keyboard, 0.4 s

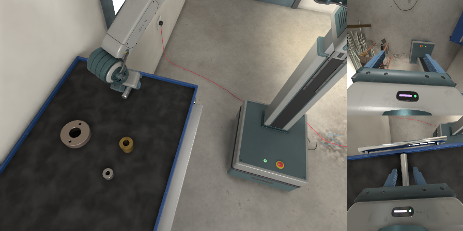R -123 617 493, 15 88 45, 95 0 -30, 44. L 951 398 111, 0 100 0, -96 0 27, 110. Camera 635, 3 86 51, 100 -4 0

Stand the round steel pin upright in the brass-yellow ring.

R> f2 x40
